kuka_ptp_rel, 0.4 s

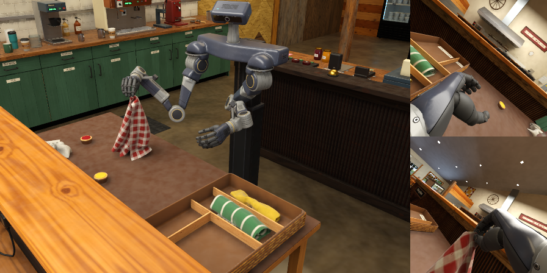R joints 12 32 31 107 71 -95 -47, 506 -236 344, 59 53 -61, 46 41 79, 0, tips 15 43 122, 20 57 125, 4 54 124, -13 50 122, -27 52 110. L joints 72 -44 -34 132 51 -63 2, 415 139 221, 60 -76 -26, -79 -62 0, 57, tips 15 -10 124, 21 -83 125, 4 -83 125, -13 -83 122, -27 -86 109. Torso joints 648. Base. Camera 1497 1201 964, -65 -62 -44, -69 72 0

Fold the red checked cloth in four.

R: PTP_REL {A1 -6.44, A2 -3.66, A3 0.67, A4 7.72, A5 1.69, A6 9.35, A7 3.77}
